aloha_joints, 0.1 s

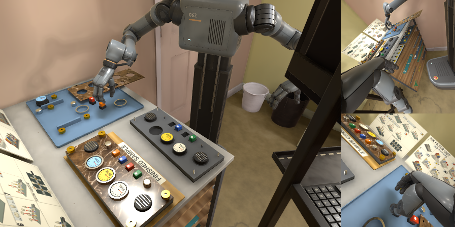R joints -15 58 -8 132 25 -68 48, 467 -340 967, 1 0 -100, 99 -17 1, 39, tips 17 19 123, 26 75 125, 6 75 124, -13 40 67. L joints -56 34 50 143 100 -89 -65, 201 400 1002, 0 0 -100, -50 87 0, 96, tips 17 13 122, 29 -106 123, 6 -107 125, -18 -107 121. Torso joints 738. Base. Camera 1136 294 1533, -73 -33 -60, -43 90 1
[-0.986, 0.588, 0.875, 2.501, 1.746, -1.547, -1.139, 1.00, 0.017, 0.013, 0.122, 0.029, -0.106, 0.123, 0.006, -0.107, 0.125, -0.018, -0.107, 0.121, -0.261, 1.005, -0.135, 2.307, 0.432, -1.189, 0.841, 0.40, 0.017, 0.019, 0.123, 0.026, 0.075, 0.125, 0.006, 0.075, 0.124, -0.013, 0.040, 0.067, 0.738, 0.000, 0.000, 0.000]

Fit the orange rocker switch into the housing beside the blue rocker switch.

[-0.985, 0.588, 0.875, 2.501, 1.745, -1.547, -1.138, 1.00, 0.017, 0.013, 0.122, 0.029, -0.106, 0.123, 0.006, -0.107, 0.125, -0.018, -0.107, 0.121, -0.306, 0.962, -0.096, 2.275, 0.350, -1.246, 0.953, 0.41, 0.017, 0.019, 0.123, 0.026, 0.075, 0.125, 0.006, 0.075, 0.124, -0.013, 0.040, 0.067, 0.738, 0.000, 0.000, 0.000]
